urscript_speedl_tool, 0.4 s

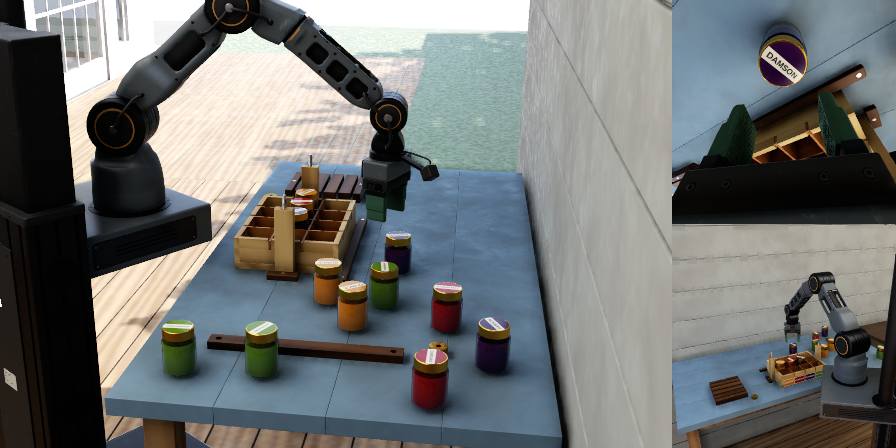R 100 571 1650, -1 100 1, -53 0 -85, 63. Base. Camera 1492, 0 34 94, 100 -1 0

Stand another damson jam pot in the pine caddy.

speedl(in_tool([0.054, 0.007, 0.026, 0.01, 0.01, -0.11]), a=5)
rq_move(85)
set_base([0.000, 0.000, 0.000])
